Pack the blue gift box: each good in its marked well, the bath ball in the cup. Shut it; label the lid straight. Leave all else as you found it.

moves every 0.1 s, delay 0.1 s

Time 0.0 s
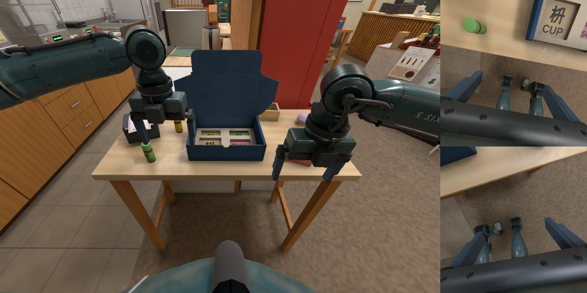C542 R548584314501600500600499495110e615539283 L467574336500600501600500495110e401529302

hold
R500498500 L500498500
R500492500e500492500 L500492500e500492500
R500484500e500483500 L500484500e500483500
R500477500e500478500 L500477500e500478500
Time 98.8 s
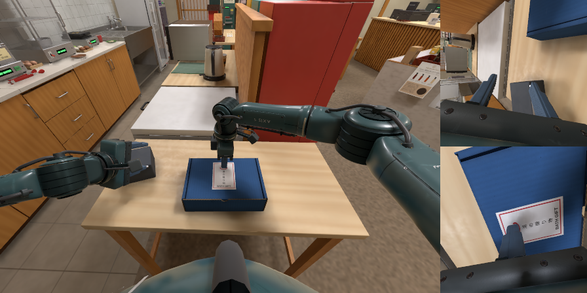C542 R505616353500600500498500400000e564548309 L443592343522555581485584447060e368550259

hold
R500500499
R500496497
R500496483
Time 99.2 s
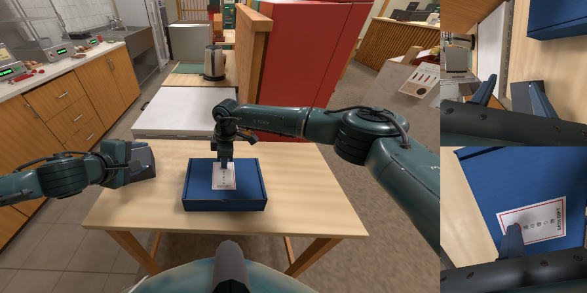C542 R505616353500600500498500400000e564547309 L443592343522555581485584447060e368550259

R500499471
R500504478
R500507492
L500500501
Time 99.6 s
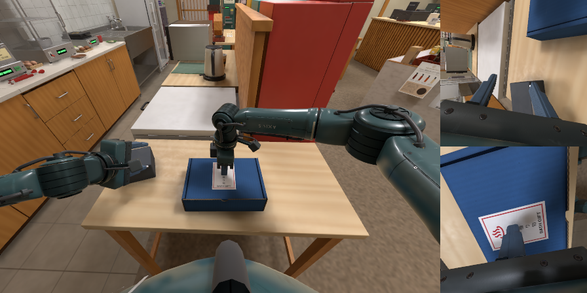C542 R505617345500600500498500400000e569547308 L443592343522555581485584447060e368550259

hold
R500499500
R500496498
R500496484e508493499
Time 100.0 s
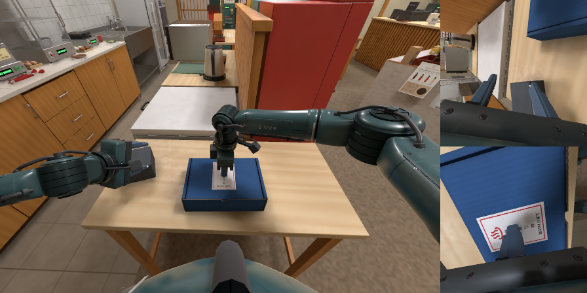C542 R505616344500600500498500400000e569547308 L443592343522555581485584447060e368550259

R500499472
R500504478
R500507492
R500506499
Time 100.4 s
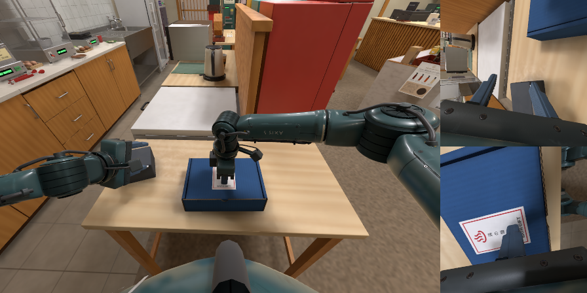C542 R505617336500600500498500400000e572546308 L443592343522555581485584447060e368550259

R500503500
R500499500
R500495500
R500495501
hold
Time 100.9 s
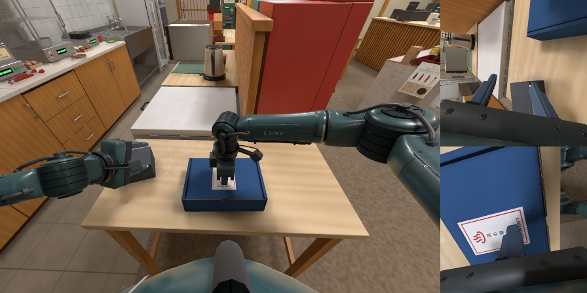C542 R505616336500600500498500400000e572545307 L443592343522555581485584447060e368550259

hold
hold
R501484499500500500510
R505468499500500500521
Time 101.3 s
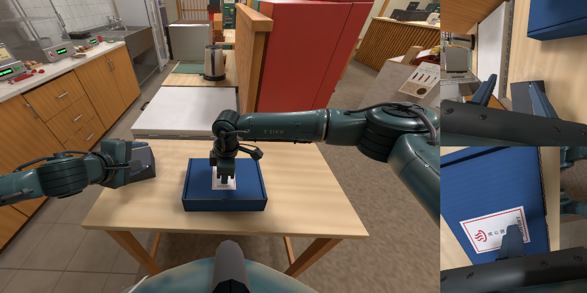C542 R505613336500600500498500400000e573544307 L443592343522555581485584447060e368550259

R518462499
R532465497500500500526
R543475496
R550484495500500500521
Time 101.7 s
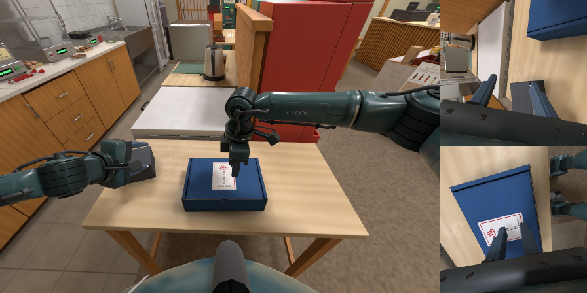C542 R517599335499600500498500400033e585536304 L443592343522555581485584447060e368550259

R553490495
R553491495500500499517
R553492495e538494474
R553491495500500499517e537494471
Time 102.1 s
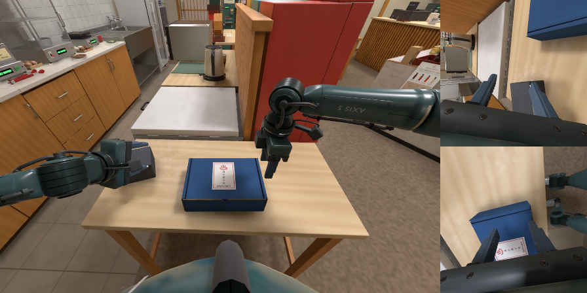C542 R540595332500600501498501400059e604534293 L443592343522555581485584447060e368550259

R553491494e536497468
R551492495500500500512
R543494496
R533494497
